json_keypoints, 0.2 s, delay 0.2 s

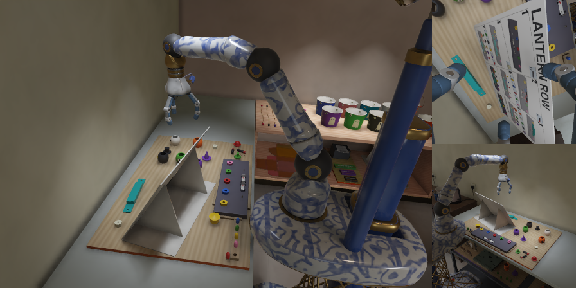R 522 -185 350, -8 0 -100, -58 81 5, 100, tips 0 -58 147, 50 29 147, -50 29 146. Base. Camera 291 823 787, 8 -88 -47, -99 -12 6
{"arm": {"points": [532.0, -184.6, 469.5, 557.3, -233.3, 347.1, 487.5, -136.0, 352.7], "thumb": [0.0, -58.1, 146.7], "index": [50.3, 28.8, 147.1], "middle": [-50.0, 28.7, 146.3]}, "base": [0.0, 0.0, 0.000]}

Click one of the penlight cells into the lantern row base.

{"arm": {"points": [549.2, -236.3, 464.9, 576.7, -283.1, 342.2, 501.2, -189.8, 348.6], "thumb": [0.0, -58.2, 146.7], "index": [50.7, 28.9, 147.1], "middle": [-50.7, 28.9, 147.1]}, "base": [-0.1, 0.0, 0.000]}
